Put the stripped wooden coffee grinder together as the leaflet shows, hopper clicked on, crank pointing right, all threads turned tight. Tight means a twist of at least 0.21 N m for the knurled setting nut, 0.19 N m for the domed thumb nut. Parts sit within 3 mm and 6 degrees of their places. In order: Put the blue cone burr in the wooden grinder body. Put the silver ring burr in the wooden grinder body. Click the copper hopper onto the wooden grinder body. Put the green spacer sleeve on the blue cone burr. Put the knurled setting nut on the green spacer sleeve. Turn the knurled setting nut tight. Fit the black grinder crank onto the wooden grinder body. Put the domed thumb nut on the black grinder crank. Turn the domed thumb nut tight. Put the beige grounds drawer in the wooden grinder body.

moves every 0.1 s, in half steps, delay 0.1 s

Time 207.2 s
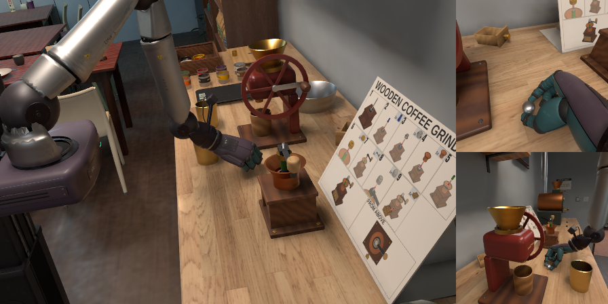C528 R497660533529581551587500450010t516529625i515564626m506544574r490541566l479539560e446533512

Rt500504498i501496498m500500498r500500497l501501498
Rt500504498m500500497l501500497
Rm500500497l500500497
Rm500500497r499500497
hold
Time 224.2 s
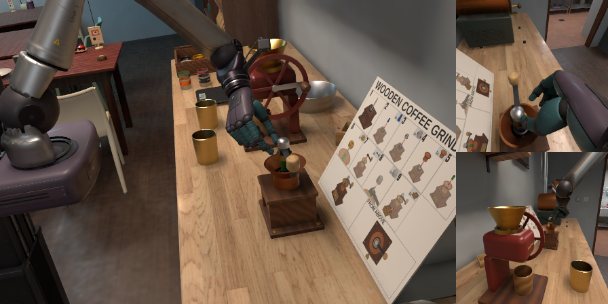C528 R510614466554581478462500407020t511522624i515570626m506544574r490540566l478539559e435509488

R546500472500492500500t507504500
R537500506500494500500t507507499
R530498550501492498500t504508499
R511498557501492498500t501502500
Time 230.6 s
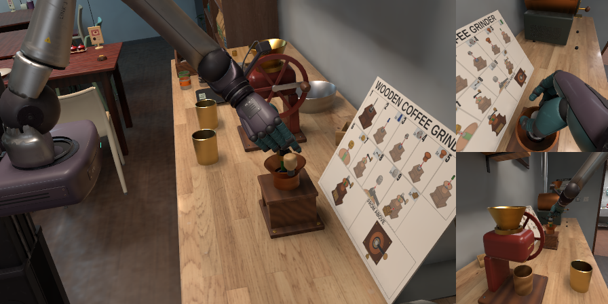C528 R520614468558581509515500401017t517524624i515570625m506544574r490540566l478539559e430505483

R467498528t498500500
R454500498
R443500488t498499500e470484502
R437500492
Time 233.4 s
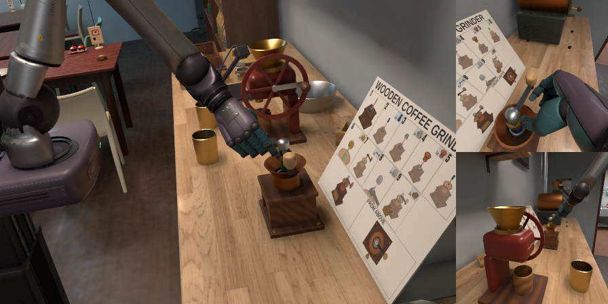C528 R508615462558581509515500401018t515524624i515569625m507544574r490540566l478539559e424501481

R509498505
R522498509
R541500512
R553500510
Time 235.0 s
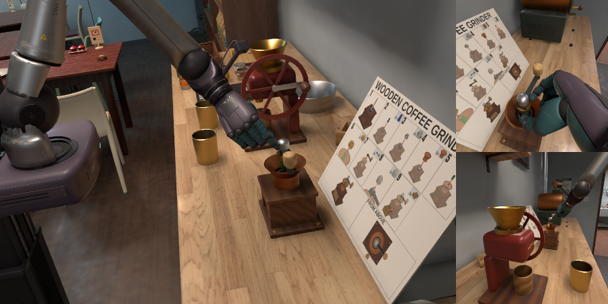C528 R508614470558581509515500401018t515524624i515570625m506544574r490540566l478539559e423501484

R515500438
R526500468i500501500
R539500498
R553500507
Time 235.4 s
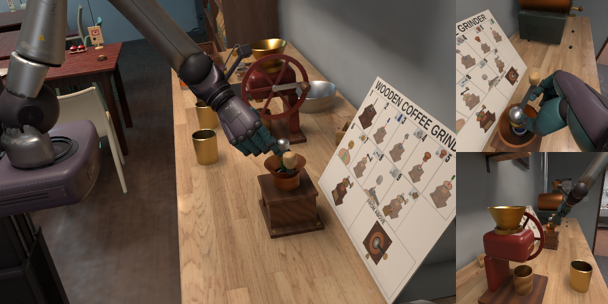C528 R511614463558581509515500401018t512524624i515570625m506544574r490540566l478539559e425502483

R557500503
R554502501t507503500
R531502527t508508500
R503498558t505508499
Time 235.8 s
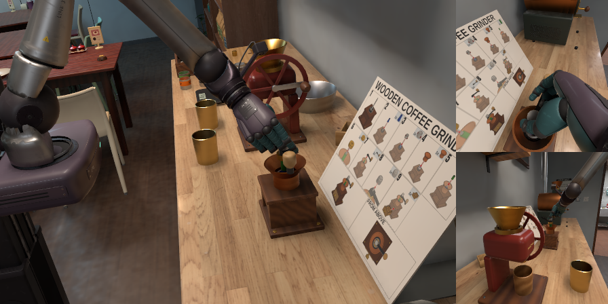C528 R520615465558581509515500401020t516522625i515570625m506544574r490540566l478539559e430504483

R481496558t501503500
R467498528t498500500
R454500498
R443500488t498499500
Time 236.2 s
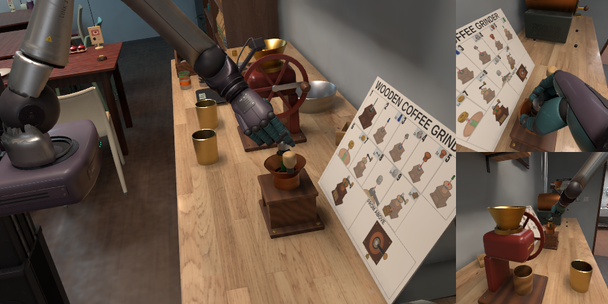C528 R516614472558581509515500401018t516525624i516573626m506544574r490540566l478539559e428504485

R438500493i499497500
R445498496i499493499
R472498467i500493499
R496500435i500497499
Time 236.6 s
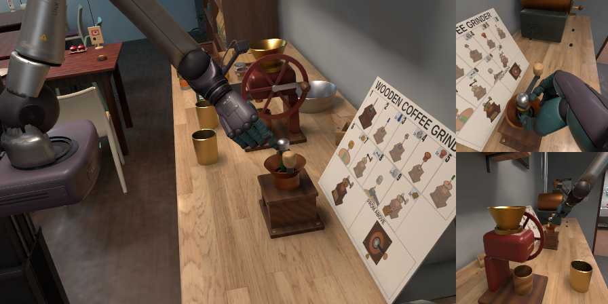C528 R508614470558581509515500401017t515524624i515569625m506544574r490540566l478539559e423501484

R515500438i501500500
R521500468i500501500
R517498493
hold
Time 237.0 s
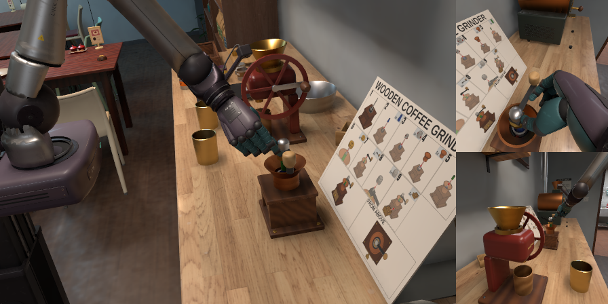C528 R511615463558581509515500401017t514524624i515569625m506544574r490540566l478539559e425502482

hold
Rt503499500
hold
R500500500t504499500
R512500502
R534500504t505499501e517512511
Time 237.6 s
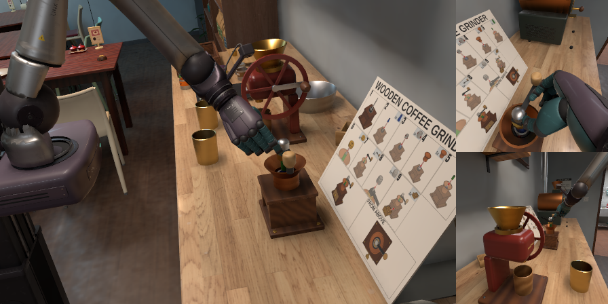C528 R511615463558581509515500401017t513524624i515570625m506544574r490540566l478539559e426502482

R550498504
R558500501t509499501
R550502517t515501501
R532506551t521506501
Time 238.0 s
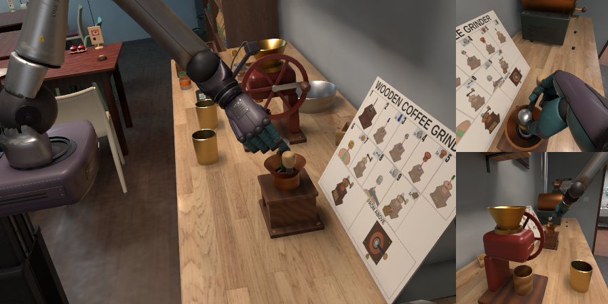C528 R516614464557581510516500401026t505515624i515570625m507544574r490540566l478539559e429504483

R500504561t511508500
R475498543t498503500
R458496512t494500500
R446498492t494499500
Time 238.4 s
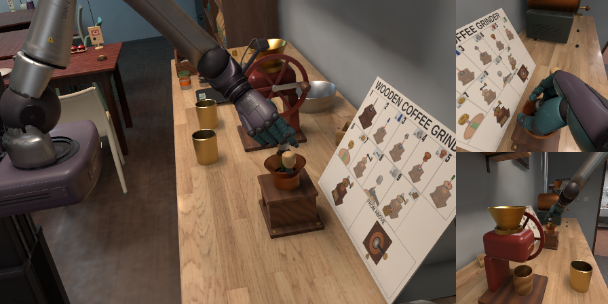C528 R518615472558581509515500401017t520524625i515570625m506544574r490540566l478539559e428504485

R440500489t497499500
R440498498
R458498485t499500500i500492499
R485498447
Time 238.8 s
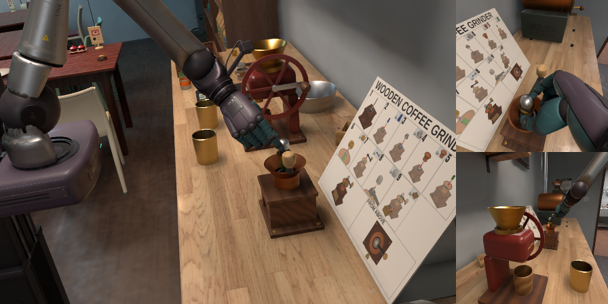C528 R509614471558581509515500401019t516524625i515571625m506544574r490540566l478539559e423501484

R507502431i500499500
R521500452
R532500485
R547498504i500501500
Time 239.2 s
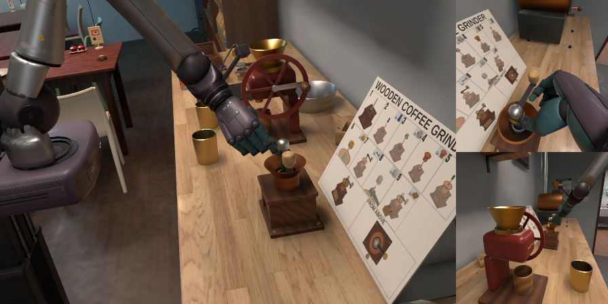C528 R510615463558581509515500401018t515524625i515569625m506544574r490540566l478539559e425502482

R555498506
R556498500t506503500
R544500514t512506500
R523502546t512510500
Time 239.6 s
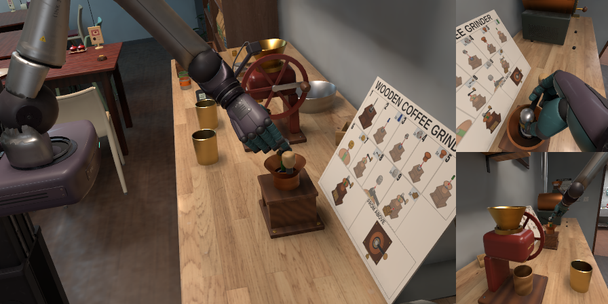C528 R518614465558581509516500401025t511517625i515570625m506544574r490540566l478539559e429504483

R493500562
R473498542t499501500
R458498512t497498500
R447500490t497498500
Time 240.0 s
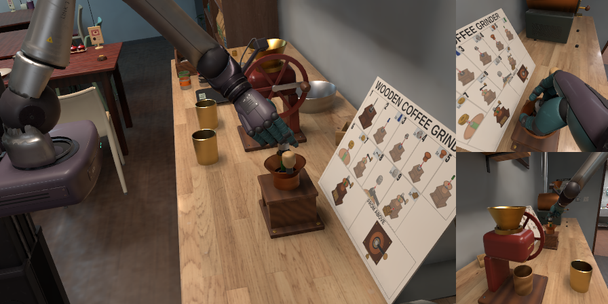C528 R517614472558581509515500401016t517525624i515570625m506544574r490540566l478539559e428504485

R440500489e468484501
R440498498i499494499
R462496496i499492499
R496498478i500495500
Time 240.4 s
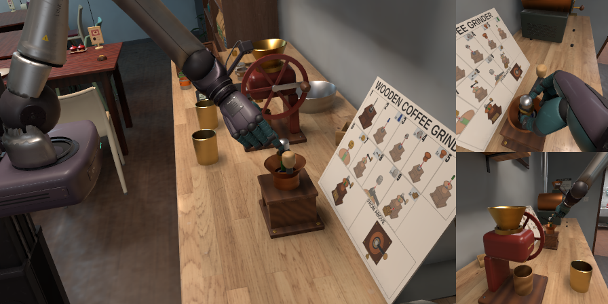C528 R509614471558581509515500401018t515524624i515571625m506544574r490540566l478539559e423502485

R522502466i500499500
R535504476i500501500
R531504489
hold
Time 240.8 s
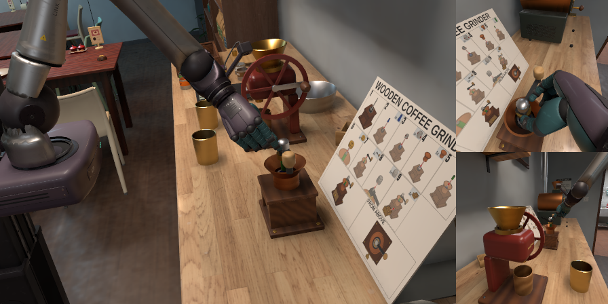C528 R512615467558581509515500401017t515524624i515569625m507544574r490540566l478539559e426503484

hold
R500500500
Ri500502501
hold
R498496499t500494500i500508500
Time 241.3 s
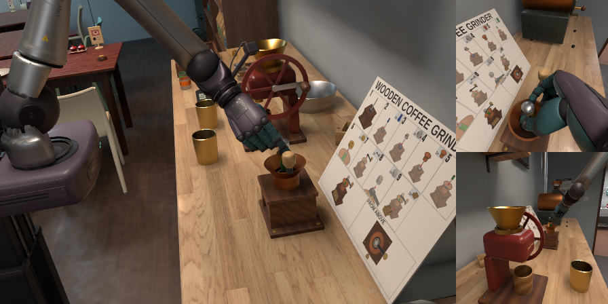C528 R514615468558581509515500401018t515524624i515569626m507544574r490540566l478539559e427503484

R499476497t500491500i500512500
R499456493i500512500
R498444474i500504500
R496448451i500498500
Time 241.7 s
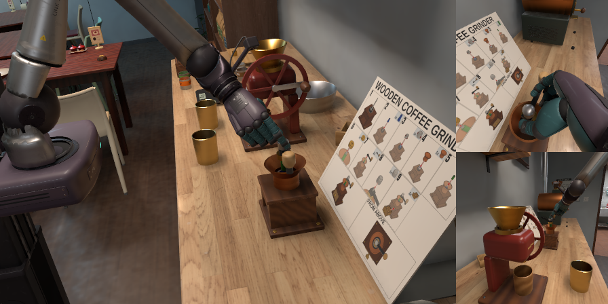C528 R514610467558581509515500401032t515515624i515581626m506544574r490540566l478539559e423501482

R499464425
R501482408
R500500405
R499514416
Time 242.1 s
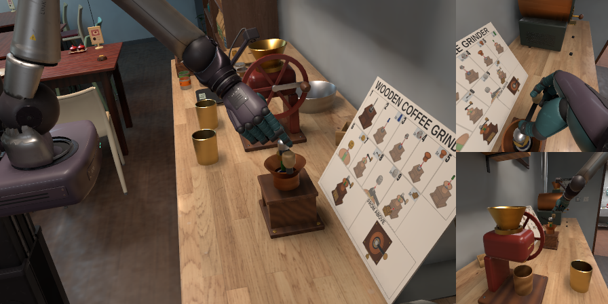C528 R514605455558581509515500401031t515515624i515578626m506544574r490540566l478539559e420499478

R498528443
R498534470
R497528489
hold
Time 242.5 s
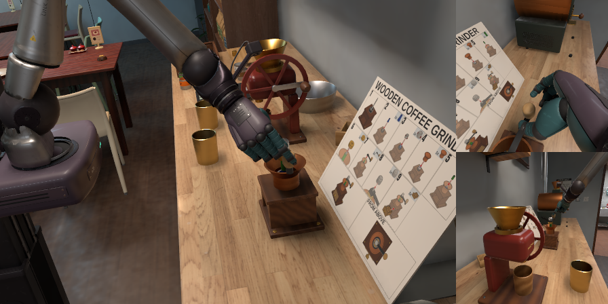C528 R514610446558581509515500401031t515515624i515578626m506544574r490540566l478539559e425501477

R496504498
hold
hold
Rt500505500i500495500
hold
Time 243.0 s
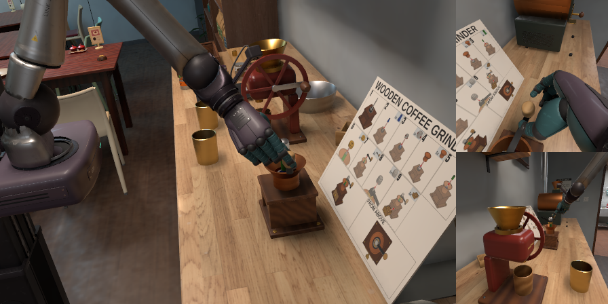C528 R514611446558581509515500401030t515516624i515577626m506544574r490540566l478539559e425501477

Rt500505500i500495500
Rt500504500i500494500
Rt500504500i500494500
Rt500504500i500494500
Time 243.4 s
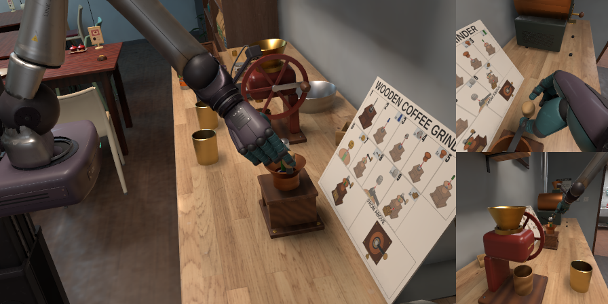C528 R514611446558581509515500401020t515522624i515570626m506544574r490540566l478539559e425501477

Rt500504500i500494500
Rt500504500i500494500
Rt499504500i500494500
Rt499504500i500494500
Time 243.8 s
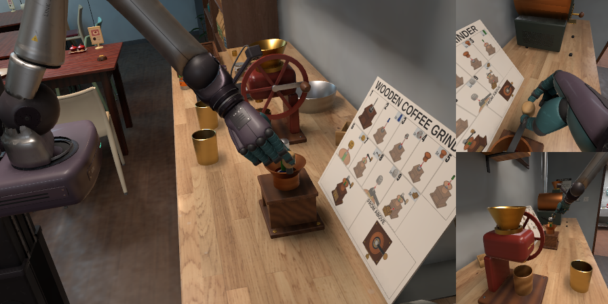C528 R514611446558581509515500401013t515526624i515564626m506544574r490540566l478539559e425501477

Rt500505500i500499499
Rt500504499i501494498
Rt501508498i502490497m500500498r500501498l501500498
Rt501511497i502486496m500500497r500500497
Rm500500497r500500497l501501497
Rm500500497r500500497
Rm500500497r500500497l501500498
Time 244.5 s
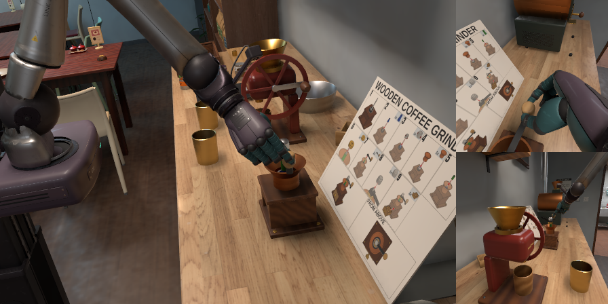C528 R514611446558581509515500401010t515528624i515562626m507544571r490540563l479540556e425501477

Rm500500497r500500497l500500498
hold
Rm500500497r500500497l500500498
hold
Rm500500497r500501497l500501498
hold
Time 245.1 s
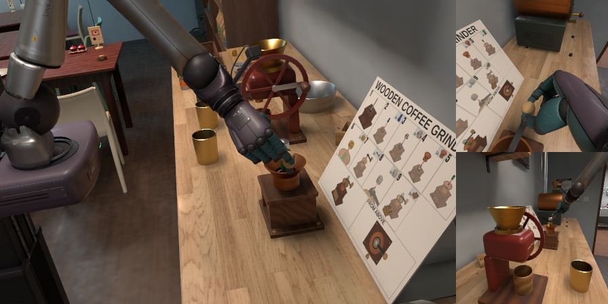C528 R514611446558581509515500401010t515528624i515562626m507544565r490541558l479540552e425501477

R497500501m500500497l500501498
Rm500501498r499501499l500501499
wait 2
R504500502r500502499
R511500501
R515500501
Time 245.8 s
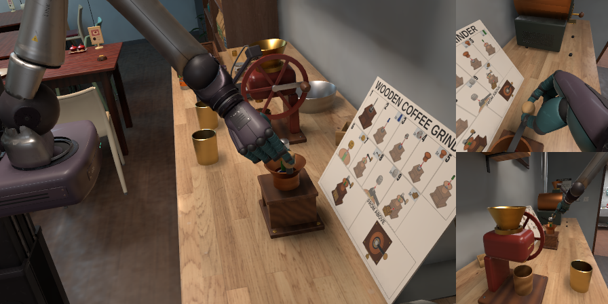C528 R515611446558581509515500401011t515528624i515562626m507545563r490543556l478542551e426501477

R517500502
R514500503
hold
hold
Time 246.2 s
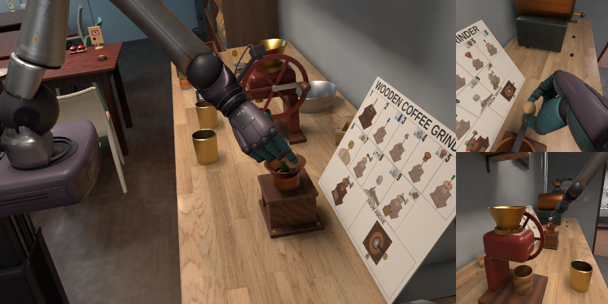C528 R517611446558581509515500401011t513528624i515562626m507545563r490543556l478542551e427502477

hold
Rt504510497
hold
Rt502505499i501494498
Rt500500501i500500501
Rt500498500i500502500
Rt500496500i500503500
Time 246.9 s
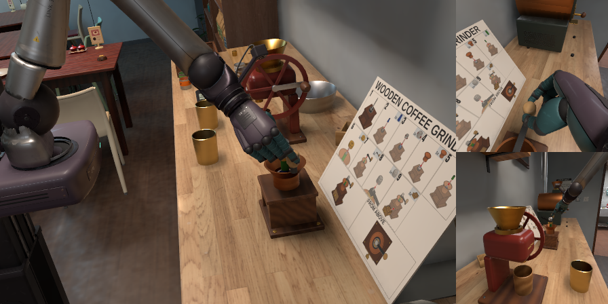C528 R517611447558581509515500401012t513528624i515564626m507545563r490543556l478542551e427502477

Rt500490500i500511499m500500502r500499502l500499501
Rt501491500i500514499m500500504r500496503l500500503
Ri500509499m500500506r500499505l501498505
R497498496m499500506r500499503l500499503
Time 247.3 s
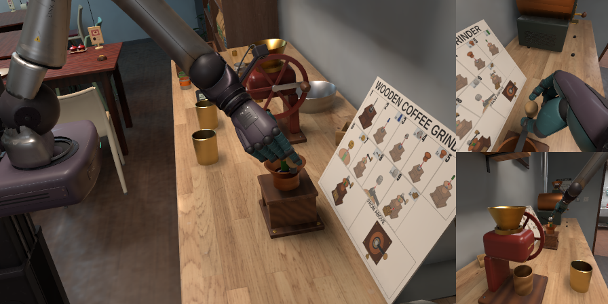C528 R517611447558581509515500401027t514519624i515576625m507545566r490541558l478541553e427502477

Rt501499500i500499500m499500505r500501505l501498504
Rm500499505
Rr500501503l501499503
Rm500499502r500500502
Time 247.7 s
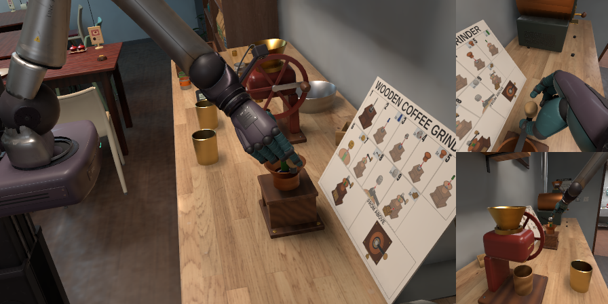C528 R517611447558581509515500401028t515517624i515576625m506544573r490541564l479539558e427502477

hold
Rl500500501
Rr500499501
hold
R497496501t500504500i500496500
R496476507l500500499
R495458518i500497500l500501500
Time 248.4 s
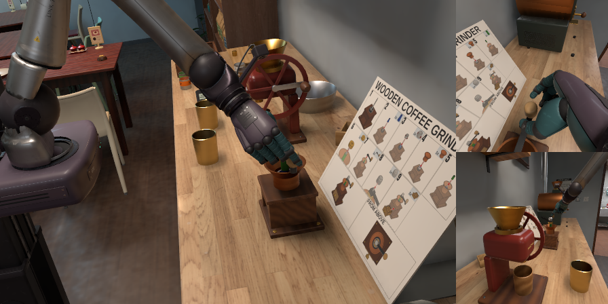C528 R517610447558581509515500401024t515520624i515574625m506543574r490540566l479539560e426502477

R489460546t500504500i500497500
R485476576t500499500i500501500
R482494594t500503500i500496500l501500500
R482506594t500499500i500501500
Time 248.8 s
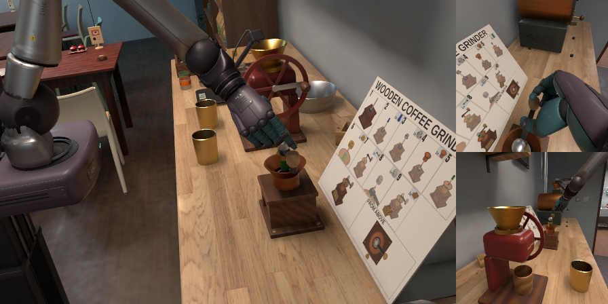C528 R515605458558581509515500401022t515521624i515572625m506543574r490540566l479540560e421499478

R485522571e510508532
R489540546e523516534
R493548521
R496548507
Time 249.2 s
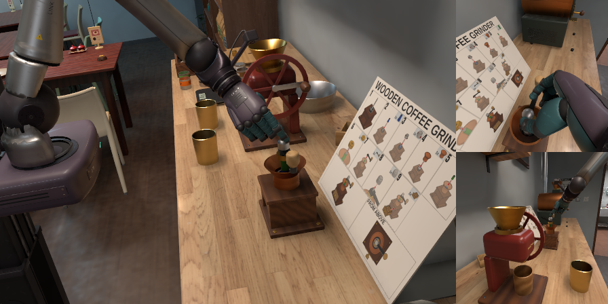C528 R514611467558581508515500401022t515521624i515573625m506543574r490540566l479539559e424501483

R497532501
hold
hold
hold
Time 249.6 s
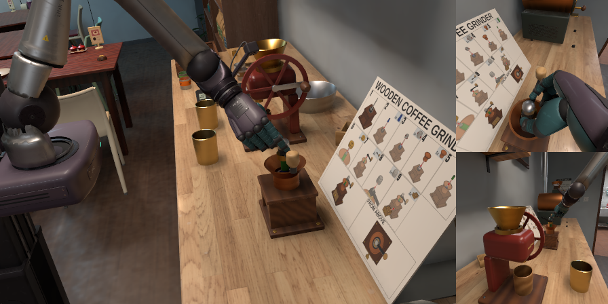C528 R514615468558581509515500401022t515521624i516573625m506543574r490540566l479539559e427503485

hold
hold
Ri499500500
R497500496
hold
Ri499499500
R499500497
hold
Ri499500500
hold
Rt500505500i500495500
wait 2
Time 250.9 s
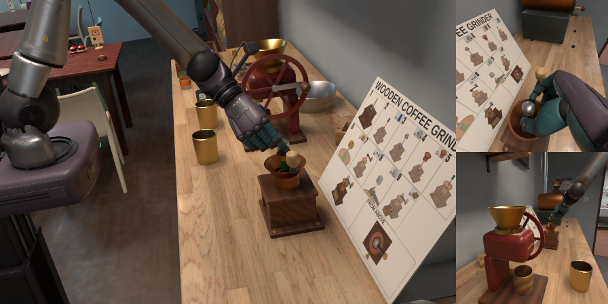C528 R514615468558581508515500401019t515523624i515571625m506543574r490540566l479539559e427503485

Rt500504500i500495500
Ri500495500
R498502499t500503500i500495500
Rt500499500i500494500
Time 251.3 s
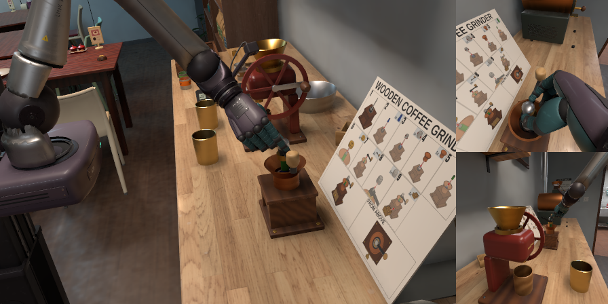C528 R514615467558581508515500401013t515527624i515567626m506543574r490540566l479539559e427503485

Ri500494500
Ri500493500
Ri500492499
Rt501506499i501491497
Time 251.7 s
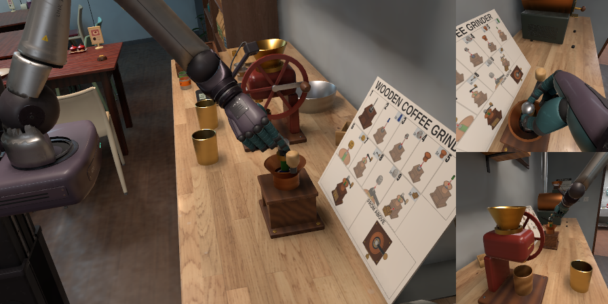C528 R514615467558581508515499401012t515526624i515562627m506543574r490540566l479539559e427503485

Rt502521494i504479491m500500498r500500498l500500498
Rt503533487i506468484m500500497r500500497
Rt504536485i507466482m500500497r500500497l500500497
Ri506465481m500500497r500500497
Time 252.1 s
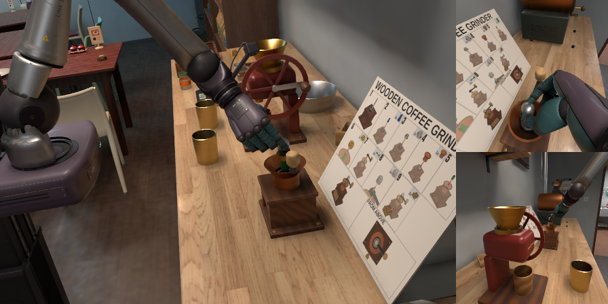C528 R514615467558581508515500401008t515529624i517560626m506544572r490540564l479539558e427503485

R497500501m500500497r500500497l501500498
Rm500500497r500500497l501501498
Ri507466482m500500497r500500497l500501498
hold
Rm500500497r500501497l500500498
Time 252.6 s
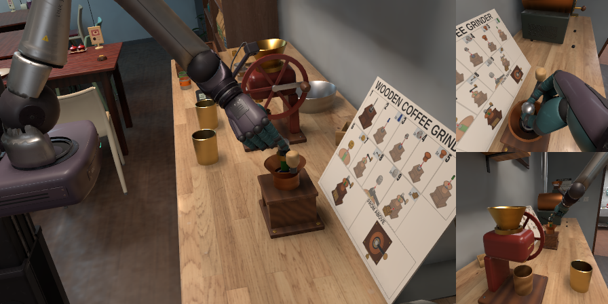C528 R514615467558581508515500401008t514529624i516560625m506544567r490540559l479540554e427503485

R497500501500502500500
R496500503500516500500m500500497l500501498
R497500505500530500500
R497500505500542500500m500501498r499501499l500501499
R497500505502548501500
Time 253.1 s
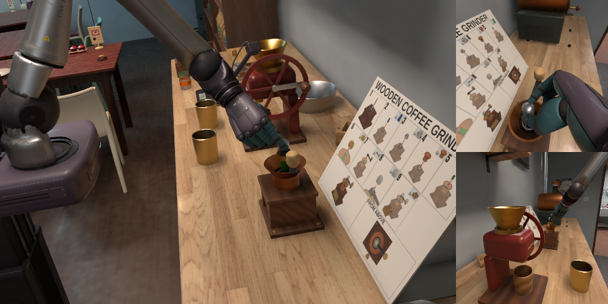C528 R514615467559581502505500400008t513529624i516561626m506544564r490541557l478541552e429505486

R496502507502550501500
R496502507502548501500t508533486r500502499l500500499
R497502505500534500500
hold
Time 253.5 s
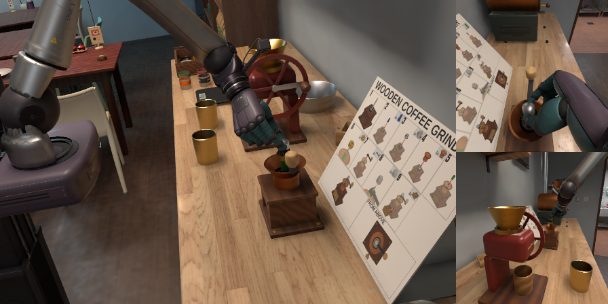C528 R514615468557581487478500403008t512530623i516561626m506545563r490543556l478542551e433508489

hold
hold
hold
R497502501500512500500
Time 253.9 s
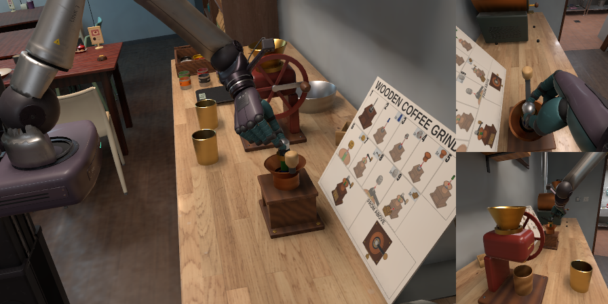C528 R514615468557581484473500404008t512530623i516561626m506545563r490543556l478542551e434509489

R496502503500524500500t510533486
R498502504500532500500
R498502504499534502500
R498502504499524502500
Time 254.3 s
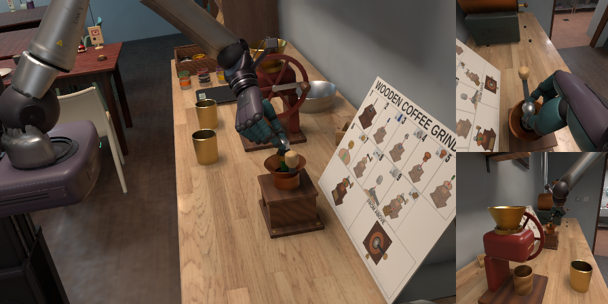C528 R514615468554581476460500408008t512530623i516561626m506545563r490543556l478542551e437511490

hold
R497502501500506500500
Rt512533486
hold
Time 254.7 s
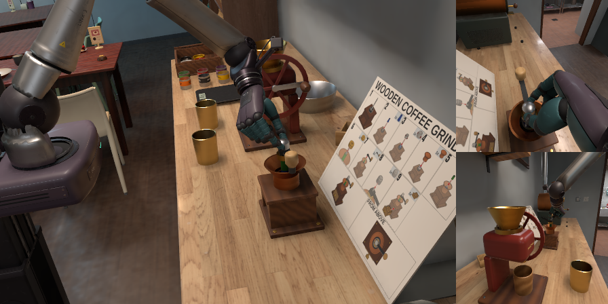C528 R514615468552581473455500411008t512530623i516561626m506545563r490543556l478542551e438512491

hold
R497502501500512500500
R499502502500522500500
R498502504500530500500
R498502504500530500500
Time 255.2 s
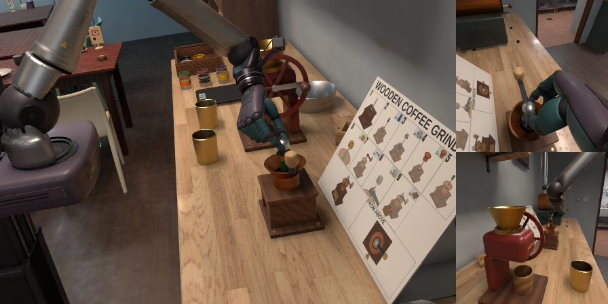C528 R514615468550581469447500415008t512530623i517562626m506545563r490543556l478542551e440514491

R499502502500522500500
Rt514533485
R497502501
hold
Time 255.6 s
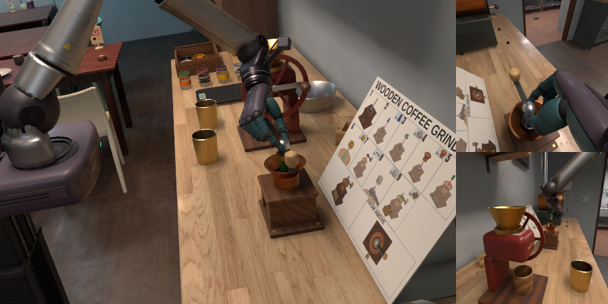C528 R514615468547581465440500420008t511531623i517562626m506545563r490543556l478542551e442516492

R496502500500504500500
Rt515532486
Rt508517495i502480493
Rt499500500i499500500
Rt500498500i500502500
Rt500496500i499504499
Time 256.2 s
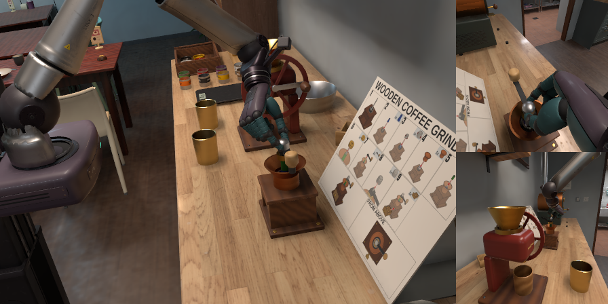C528 R514615468547581465439500420011t511529623i516565627m506545563r490543556l478542551e442516492

Rt501490500i500510499m500500502r500499502l500499501
R499498497t503489501i499511499m500499507r500496504l501498505
Rt503495501i499506499m500498508r500499505l501499504
Rm500499507r500499503l501498504
